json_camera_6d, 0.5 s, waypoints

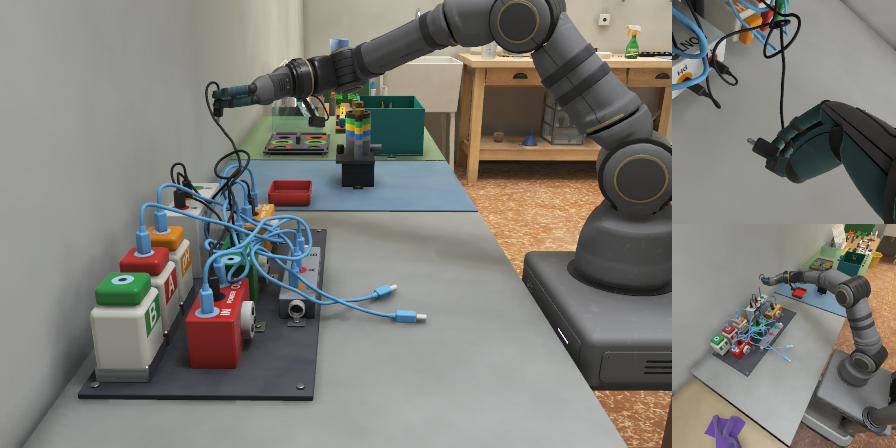R -184 -198 1020, -96 12 26, -23 24 -95, 7, tips 12 27 104, 18 49 105, 3 46 105. Base. Camera 415, 0 -94 -33
{"arm": {"position": [-0.184, -0.198, 1.020], "rotation": [0.174, 0.964, 0.200, -0.225, 0.237, -0.945], "gripper": 0.007, "thumb": [0.012, 0.027, 0.104], "index": [0.018, 0.049, 0.105], "middle": [0.003, 0.046, 0.105]}, "base": [0.000, 0.000, 0.000]}

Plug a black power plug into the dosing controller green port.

{"arm": {"position": [-0.231, -0.125, 1.063], "rotation": [0.256, 0.928, 0.269, -0.191, 0.322, -0.927], "gripper": 0.000, "thumb": [0.014, 0.041, 0.099], "index": [0.017, 0.039, 0.101], "middle": [0.004, 0.043, 0.103]}, "base": [0.000, 0.000, 0.000]}
